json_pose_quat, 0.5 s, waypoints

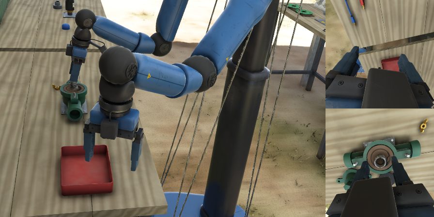R 505 -261 142, 20 -5 -98, -25 -97 0, 53. L 628 458 269, 3 1 -100, 78 -62 1, 94. Camera 910 1146 810, -44 -76 -48, -89 45 9
{"right": {"position": [0.505, -0.261, 0.142], "rotation": [0.012, 0.987, -0.128, 0.100], "gripper": 0.053}, "left": {"position": [0.628, 0.458, 0.269], "rotation": [0.000, 0.900, 0.435, 0.015], "gripper": 0.094}}

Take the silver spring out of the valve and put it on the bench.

{"right": {"position": [0.506, -0.260, 0.116], "gripper": 0.039}}
